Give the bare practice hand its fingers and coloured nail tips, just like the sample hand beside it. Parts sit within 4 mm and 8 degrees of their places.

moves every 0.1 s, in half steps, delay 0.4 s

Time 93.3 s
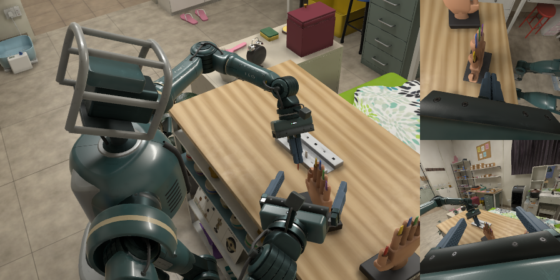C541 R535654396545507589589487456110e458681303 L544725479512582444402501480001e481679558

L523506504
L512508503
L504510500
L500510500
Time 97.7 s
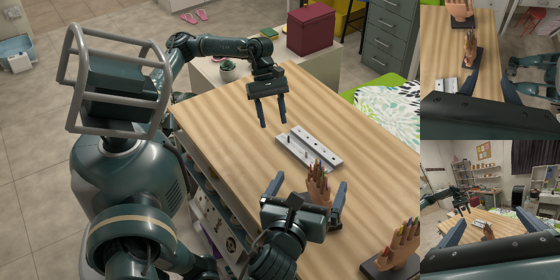C541 R535654396545507589589487456110e458681303 L528701494512582444402501480050e462674567

done
